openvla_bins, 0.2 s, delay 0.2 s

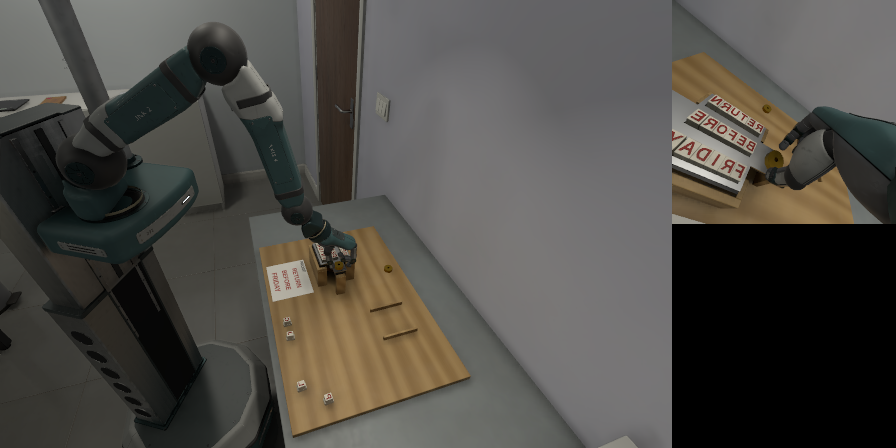R 15 114 930, -1 80 61, 99 -6 10, 20, tips 14 22 124, 15 69 125, 7 44 74. Base. Camera 773, 1 -79 -61

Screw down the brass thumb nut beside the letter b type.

116 130 124 127 128 128 45 129 128 128 128 128 128 128 128 128 128 128 128
